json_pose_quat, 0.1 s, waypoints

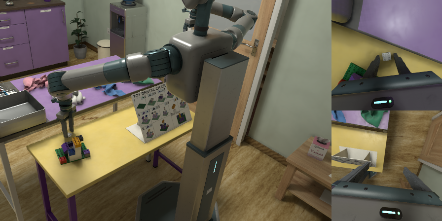R 444 -420 466, 0 0 -100, 0 -100 0, 128. L 585 419 21, 0 0 -100, 49 -87 0, 52. Base. Camera -763 1055 1134, 57 -62 -54, -69 -72 9
{"right": {"position": [0.444, -0.420, 0.466], "rotation": [0.000, 1.000, 0.000, -0.001], "gripper": 0.128}, "left": {"position": [0.585, 0.419, 0.021], "rotation": [0.000, 0.968, 0.252, -0.002], "gripper": 0.052}, "base": [0.000, 0.000, 0.000]}

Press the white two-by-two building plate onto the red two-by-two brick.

{"right": {"rotation": [0.001, 1.000, 0.000, -0.001]}, "left": {"position": [0.584, 0.420, 0.013], "rotation": [-0.001, 0.966, 0.257, 0.001]}, "base": [0.000, 0.000, 0.001]}
